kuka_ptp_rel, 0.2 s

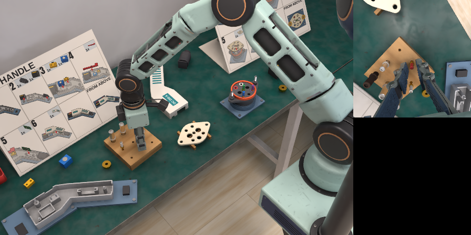R joints -8 51 27 93 -31 43 -17, 509 244 73, 0 0 -100, -92 40 0, 21. Torso joints 380. Base. Camera -213 609 1116, 53 -37 -76, -62 -79 -4

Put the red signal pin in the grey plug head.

GRIP(0.0)
